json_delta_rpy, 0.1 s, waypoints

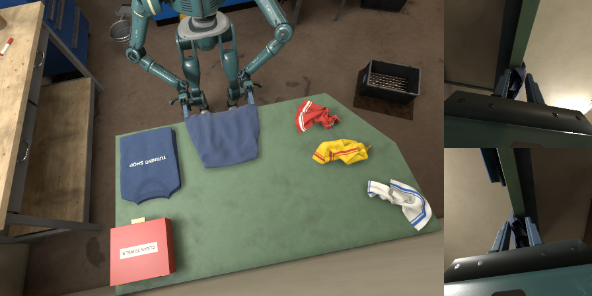R 481 -185 795, 100 -1 -1, -1 -1 -100, 31. L 484 171 798, 100 0 1, -1 2 100, 30. Base. Camera 1139 -28 1843, -39 0 -92, 18 98 -8

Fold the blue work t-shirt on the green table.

{"right": {"position": {"x": 1.6, "y": -0.3, "z": 3.6}, "rotation": {"roll": -0.6, "pitch": -0.3, "yaw": 0.1}, "grip": 0.19}, "left": {"position": {"x": 1.0, "y": -0.1, "z": 3.4}, "rotation": {"roll": -0.1, "pitch": 0.4, "yaw": 0.1}, "grip": 0.19}, "base": {"forward": 0.1, "left": 0.0, "turn_left": 0.0}}
